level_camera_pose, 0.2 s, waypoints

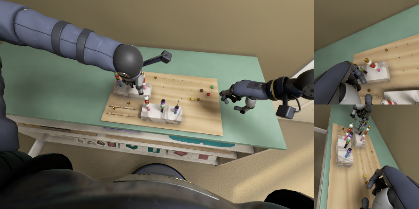R 269 447 252, -5 100 -5, -73 0 68, 11, tips 17 29 106, 17 66 108, 6 44 74, -10 40 66, -21 39 59. L -69 440 329, 8 99 -14, 28 -16 -95, 13, tips 17 -27 107, 17 -67 108, 7 -43 74, -10 -40 66, -21 -39 60. Base. Head 8 60. Camera 608, 0 86 50, 100 0 0
R567612313495600495427500568011t500500500i500500500m500500500r500500500l500500500 L483610332508599486528484405013t500500500i500500500m500500500r500500500l500500500 B500500500 E500500

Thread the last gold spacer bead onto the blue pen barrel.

R567612313495600495426500568011m500500499 L480614333505599486543486411013r500499499
